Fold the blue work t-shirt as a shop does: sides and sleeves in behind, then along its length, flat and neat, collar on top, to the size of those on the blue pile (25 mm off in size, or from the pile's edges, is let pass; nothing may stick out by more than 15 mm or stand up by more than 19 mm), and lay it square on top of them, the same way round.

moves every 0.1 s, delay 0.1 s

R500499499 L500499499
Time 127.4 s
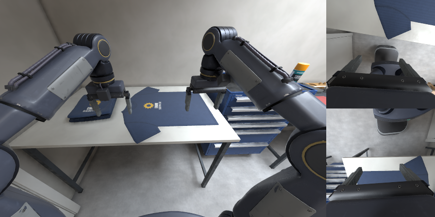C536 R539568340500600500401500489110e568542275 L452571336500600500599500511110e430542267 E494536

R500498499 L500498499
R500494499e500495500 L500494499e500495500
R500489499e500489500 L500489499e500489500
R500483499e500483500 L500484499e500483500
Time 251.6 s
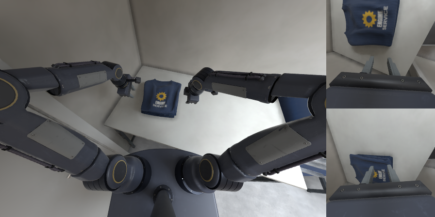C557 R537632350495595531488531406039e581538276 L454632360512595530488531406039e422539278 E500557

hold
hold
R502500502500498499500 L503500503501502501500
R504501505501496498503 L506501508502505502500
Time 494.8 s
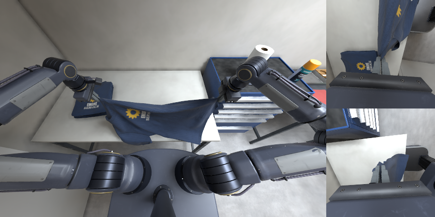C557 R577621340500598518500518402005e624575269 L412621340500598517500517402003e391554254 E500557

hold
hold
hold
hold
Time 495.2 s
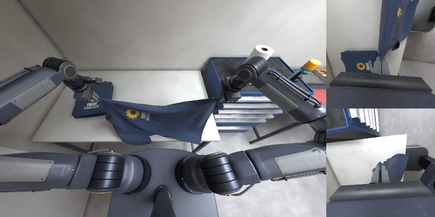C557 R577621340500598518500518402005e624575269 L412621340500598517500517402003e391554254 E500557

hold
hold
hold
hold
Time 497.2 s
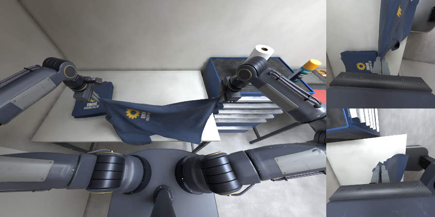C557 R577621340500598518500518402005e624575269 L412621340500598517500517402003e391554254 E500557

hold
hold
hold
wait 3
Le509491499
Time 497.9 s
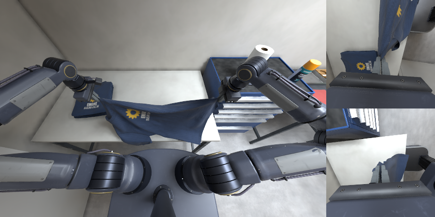C557 R577621340500598518500518402005e624575269 L412621340500598517500517402003e391554254 E500557

Le523480498
Le532473498
Le535474500
Le533478502
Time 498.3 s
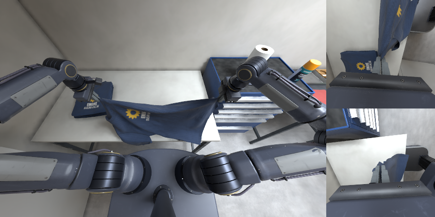C557 R577621340500598518500518402005e624575269 L412621340500598517500517402003e399548254 E500557

Le531481503
L500499499e526485503
Le520489503
Le515493503
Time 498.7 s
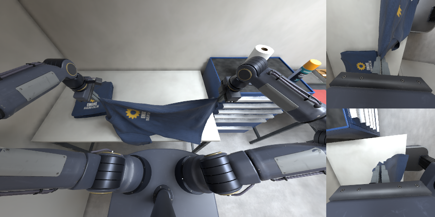C557 R577621340500598518500518402005e624575269 L412621340500598517500517402003e411540255 E500557

Le511495502
hold
Le506498502
hold
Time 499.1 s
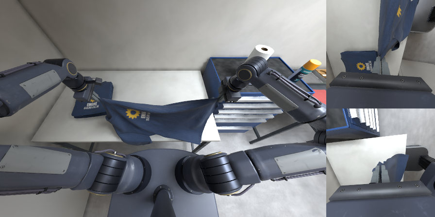C557 R577621340500598518500518402005e624575269 L412621340500598518500518402003e416537256 E500557

hold
hold
hold
hold
hold
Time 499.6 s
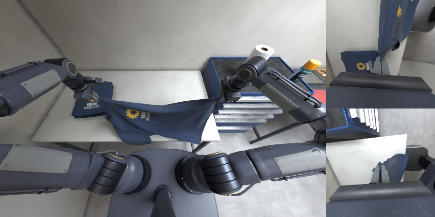C557 R577621340500598518500518402005e624575269 L412621340500598517500517402003e417537256 E500557

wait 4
R500503502 L500503502
R500507505501500500500 L500507505501500500500
R499510507 L500510507
R499511508501500500500 L499511508502500500500e481509507
R500513509502500500500 L499513509e476513508
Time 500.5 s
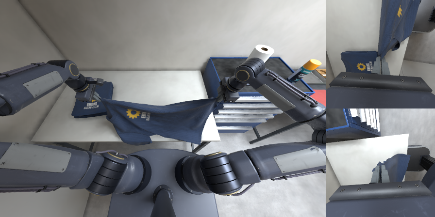C557 R576624342500598518500518402005e624576270 L412624342500598518500518402003e414538258 E500557

R500515511 L499515510502500500500e474516510
R500516512502500500500 L500517512502500500500e473518512
R500517514502500500500 L500518514502500500500e473520514
R499520515502500500500 L499520515503500500500e474522516
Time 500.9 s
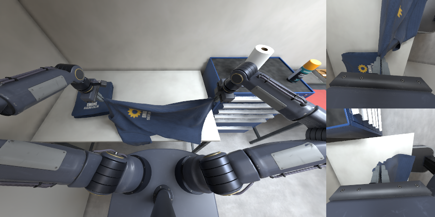C557 R577630347500598521500521402005e625579274 L411630346500598521500521402003e403545262 E500557

R500521516503500500500 L499520516503500500500e477521517
R500522517504500500500 L500522517503500500500e477524518
R500522517504500500500 L500523517504500500500e479524518
R500524518504500500500 L500524518505500500500e479527517
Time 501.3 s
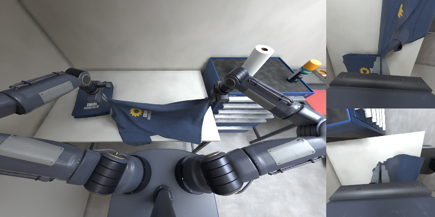C557 R577640354500597525500525403005e626584279 L411639354500597524500524403003e393554269 E500557

R500524519505500500500 L500524519505500500500e480528517
R500526520505500500500 L500526520505500500500e480532518
R500525521505500500500 L500526520505500500500e483531518
R500526521506500500500 L500526521506500500500e484534518
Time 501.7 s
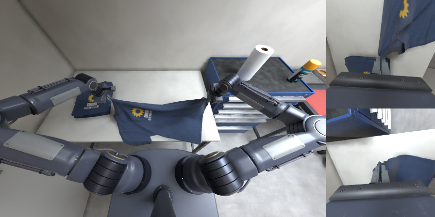C557 R576650362500595530500530405005e626591284 L411650362500595530500530405003e385566276 E500557

R501525522506501500500 L500525522506500500500e487534518
R500524523506500500500 L500525523506500500500e488537518
R500523524505500500500 L500524523505500500500e491535518
R500524524505500500500 L500524524505499500500e493534518
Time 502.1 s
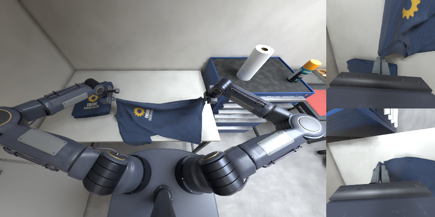C557 R576661372500593537500537407005e626599290 L411661371500593538500538407003e379580283 E500557

R500523524505500500500 L500522525505500500500e495535517
R500522524506500500500 L500522525505500500500e497535517
R500521525506500500500 L499521524505500501500
R501519524505500500500 L500519523505500501500
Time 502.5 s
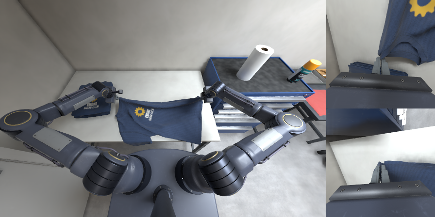C557 R576671382500590544500544410005e624608295 L411671382501590544500544410003e376595290 E500557

R501518523504500500500e493519513 L500518523505500500500
R501517523505500500500e493520512 L500517523505500500500e503512509
R500516522505500500500e492518512 L500516522505500500500e506519515
R500513520504501500500e492514511 L501513521504500500500
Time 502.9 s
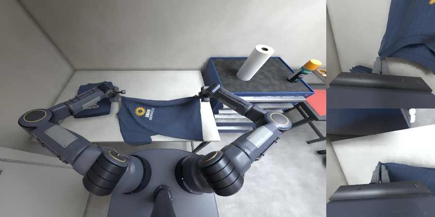C557 R577679393499587549500549413005e622615300 L411680392500587549500549413003e378603296 E500557

R500512520504501500500e492514510 L500513520503499500500
R500510518504500499500 L500510518503500500500
R500510517503500500500 L500509517504500500500
R500508516503500500500 L500508515
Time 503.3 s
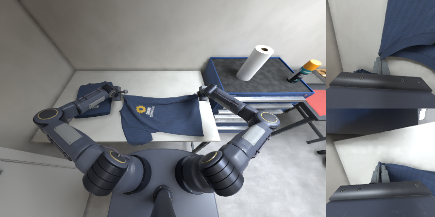C557 R576685401500584554500554416005e618621305 L411686401500585553500553415003e381610302 E500557

R500507514503500500500 L500506514503500500500
R500505511 L500505512
R500504509502500500500 L500505509502500500500e504514505
R501502505 L501502505e502511502
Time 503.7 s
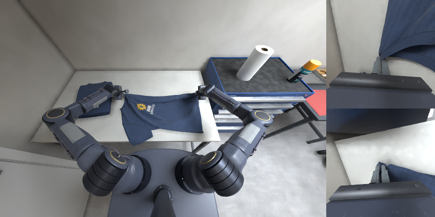C557 R576689407500583556500556417005e615624308 L411689407500583556500556417003e383615305 E500557

L500500501
hold
hold
hold
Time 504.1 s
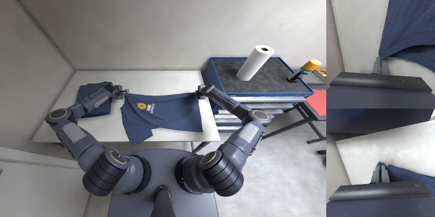C557 R576690409500582557500557418005e615624309 L411690408500582557500557418003e383617305 E500557

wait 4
R500499499501500500515 L500499499500500500517
hold
R500499499500500500500
hold
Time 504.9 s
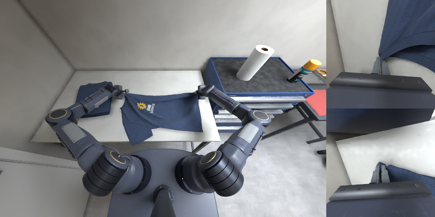C557 R576689409500582558500558418005e615624308 L411690408500582557500557418007e383617305 E500557

hold
hold
R500499499500500500506 L500499499500500500506
R501496498 L499496498
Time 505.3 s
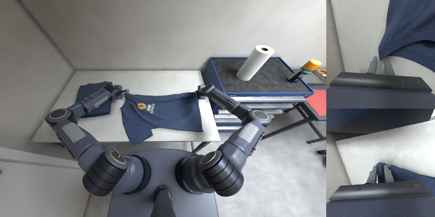C557 R576689409500582557500557418020e615624309 L411690408500582557500557418020e383617305 E500557

R503491496500500500504 L497491496500500500504
R505484493e506493494 L496483492
R505478489499500500500e507490493 L495477489499500500500
R503480488498500500500 L497478487498500500500
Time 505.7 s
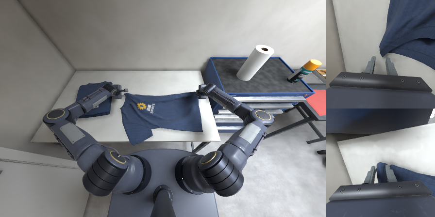C557 R578686408500582557500557418030e616622307 L410686407500582557500557418030e382614304 E500557

R500486489498500500503 L499482486497500500500
R499493488497500500500 L501486483496500500500
R498492485497500500500 L502483479496500500505
R498490482497500500500 L502479474495500500500
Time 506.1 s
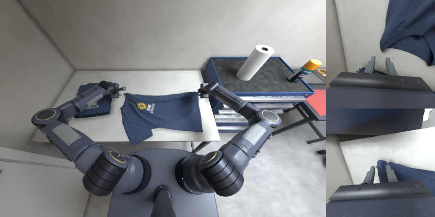C557 R578680403500584554500554416033e618618305 L410678401500584554500554416030e380608300 E500557

R498489480497500500504e506492493 L503476471494500500507
R497488478496500500500e506492492 L503474469494500500500e498486493
R497487476495500500500 L503472467493500500503e497474484
R497487475495500500500 L502472465493500500500
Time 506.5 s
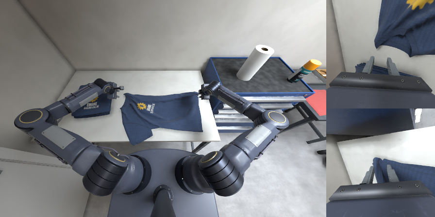C557 R577676395500586550500550414037e621614301 L411669390500588547500547412037e377600294 E500557

R497486474495500500505 L503470464493500500500
R497486474495500500500 L504470463493500500500
R497487475496500500500e504489491 L503471464493500500504
R497488477496500500500e504491491 L503472466493500500500
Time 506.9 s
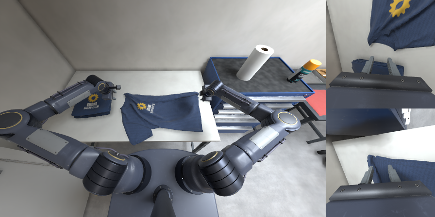C557 R576670385500590544500544410042e623607298 L412657376500592538500538408039e377587285 E500557

R497489478496500500503e503490492 L503474469493500499500
R497489480496500500500e503489492 L503476471494500499500
R498490482496500501500e502490493 L502479475495500500503
R499492485497500500500e502492494 L502483479495500500500
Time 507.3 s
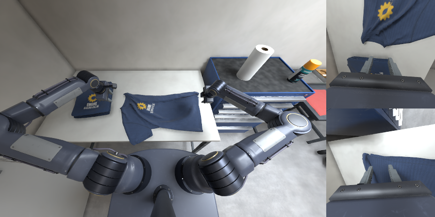C557 R575666376500592539500539408045e625603294 L413646363500596529500529404043e378578276 E500557

R499493488498500500500e501495496 L501486483496500500500
R498496492 L501491489
R499498496499500500500 L500496495499500500500
hold
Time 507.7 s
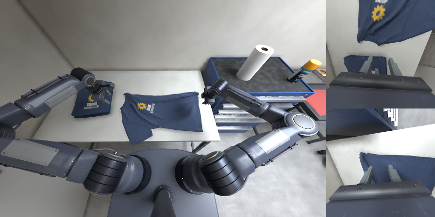C557 R574663371500593536500536407045e625600291 L414640356500597525500525403046e379573272 E500557

hold
hold
L500499499
L498496498501500500500
L495491498502499500500
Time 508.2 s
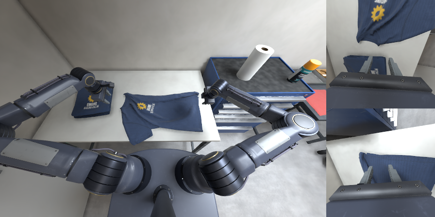C557 R574663371500593536500536407045e625600292 L414640356500597524500524403046e379573272 E500557

L491486497503498500500e504489489
L489481496503498501500e506485485
L487477495504498501500e508482481
L485473495505497501500e510480478
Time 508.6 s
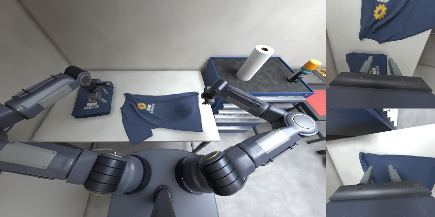C557 R574663371500593536500536407045e625600292 L411635355499596527502527404046e380569267 E500557

L485469494506497502500e514477476
L486466493506497503500e519474475
L488465492506497503500e524471476
L491464493506498504500e529470478
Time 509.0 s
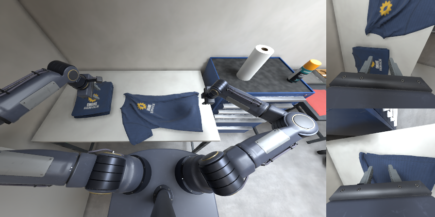C557 R574663371500593536500536407045e625600292 L405623353495594534505535406046e386560257 E500557

L495466495505499506500e534469482
L499469497504499507500e539469488
L504473500503500507500e543469494
L508480502501501507500e546471501
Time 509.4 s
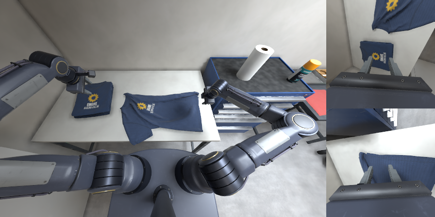C557 R574663371500593536500536407045e625600292 L402609351487590541505542409046e400547250 E500557

L511488506499502507500e549473510
L514498510498503506500
L516509513496504506500e547482527
R500499499 L517519515494504505500e544487534
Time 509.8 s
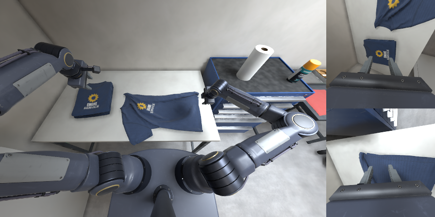C557 R574663371500593536500536407045e625600292 L406604354480589541498542409046e419536253 E500557

L515531515492503503500e538494542
L514540515492504501500e532500546
L512549513491504499500e526505550
L510554510490503498500e518510550
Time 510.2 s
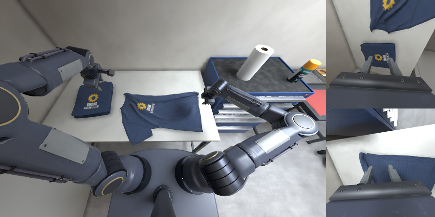C557 R574663371500593536500536407045e625600292 L413616361477592533491531405046e435533269 E500557

L508558506490502496500
L508562502490501495500
L506561498491500494500
L506560494491499493500
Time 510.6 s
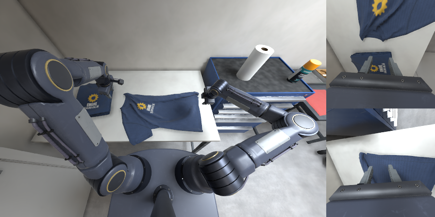C557 R574663371500593536500536407045e625600291 L417641364482597519489518402046e441539290 E500557

L505556492492499493500
L505551490493499493500
L505544489494498493500
L505537489495498494500e493520522
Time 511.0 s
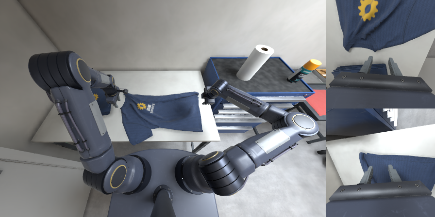C557 R574663371500593536500536407045e625600291 L420665361492599507492506401046e438549305 E500557

L504530491496498495500e495518518
L503522493497499496500
L502514494
L501506496
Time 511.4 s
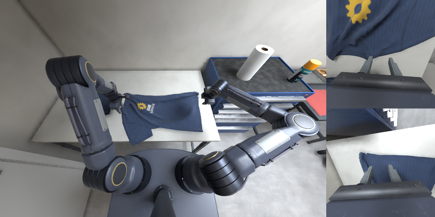C557 R574663371500593536500536407045e625600291 L421678358499600500495500400046e435556313 E500557

hold
hold
L500499499500499499500
hold
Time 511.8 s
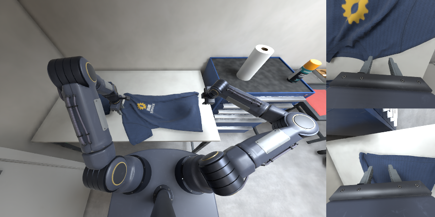C557 R574663371500593536500536407045e625600291 L422680357500600500495500400046e435557314 E500557

R499500499 L499500499500500500500
R496502497499499500500
R491506494497497500500e496495506
R486511491495495500500e492488510
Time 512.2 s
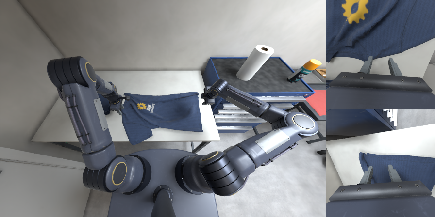C557 R573664371500594535500535406045e625600292 L422680357500600500495500400046e434557314 E500557

R481516487493494501500e489484513
R479520482490494501500e486480515
R480521478489494500500e483478517 L500499499
R482521475488494500500e479474518
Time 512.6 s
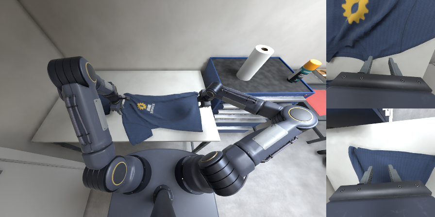C557 R566670366497597525508526404045e621594296 L422680357500600500495500400046e435557314 E500557

R486519474488496500500e477471516
R491517475489498500500e474470515
R497514477490501499500e473470513
R502509480491503499500e473471510
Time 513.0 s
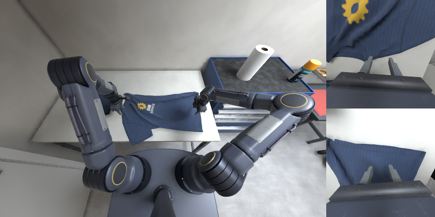C557 R561679356496600509514509401045e612582303 L422680357500600500495500400046e435557314 E500557

R506505484493505499500e473472507
R509501488496507499500e474473504
R511499492498507498500e477476502
R512496495499507498500e480480500
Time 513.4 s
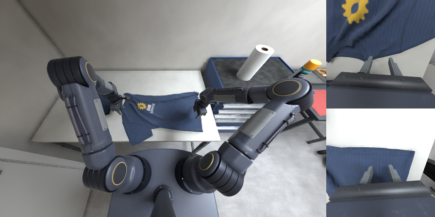C557 R563682349498600499507499400045e601570305 L422680357500600500495500400046e435557313 E500557

R511495498500507499500e483484499
R509495500501506499500e487487498
R506496500501504499500e491491499
R504497499e495495500
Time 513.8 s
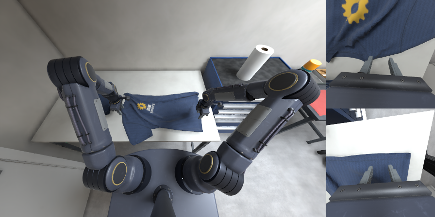C557 R567680349500600499497499400045e594562305 L422680357500600500495500400046e435557314 E500557

R501499499501501500500
hold
R500499499500500500500
hold
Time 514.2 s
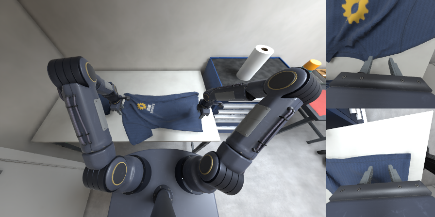C557 R568680349500600500495500400045e592561304 L422680357500600500495500400046e435557314 E500557

R501500499
R503503501500497500500
R506506504500493500494
R508509506500490500500
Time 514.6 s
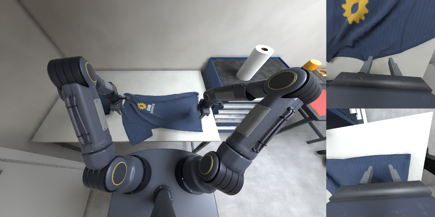C557 R569680349500600500497500400045e593561305 L422680357500600500495500400046e435557314 E500557

R509511507500488500488
R510512507500485500500
R510513507500484500493
R509513506501483500500
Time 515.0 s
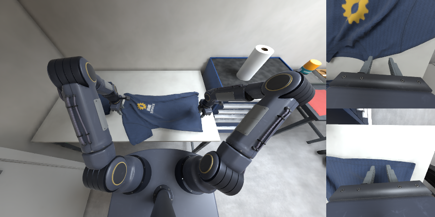C557 R572685352500600499514499401033e596566307 L422680357500600500495500400046e435557314 E500557

R506513504501483500500
R503511502500488500500
R501511500500493500500
R500509499
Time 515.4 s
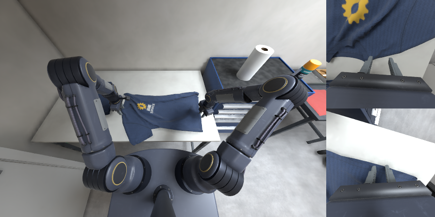C557 R575691354500600500535500406026e598572309 L422680357500600500495500400046e435557314 E500557

R500507499
R499505499
R499504499
R500502499500500500497
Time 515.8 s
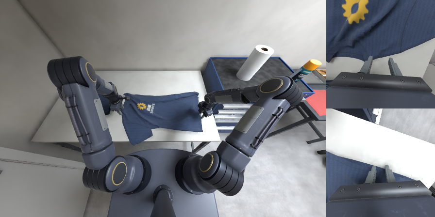C557 R575694354500600500537500407026e599574311 L422680357500600500495500400046e435557314 E500557

hold
hold
R500502499500500500496
R500502498
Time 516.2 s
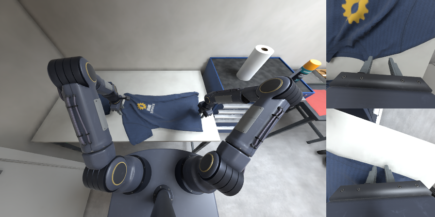C557 R575694355500600500538500407022e599574311 L422680357500600500495500400046e435557314 E500557

hold
hold
R500502500499505500511
R500502502499510500519
R500502504500512499500
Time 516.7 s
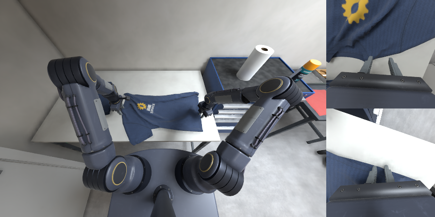C557 R575694355499600500536501407021e599574311 L422680357500600500495500400046e435557314 E500557

R501502504500510499528
R501502504500508500500
R501502504500507500517
R500502505499506500500
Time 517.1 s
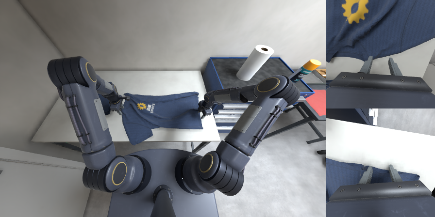C557 R575694357500600500522501403049e597574312 L422680357500600500495500400046e435557314 E500557

R500502504499505500509
R501502504499504500500
R501502504500504499508
R500502504500504499500
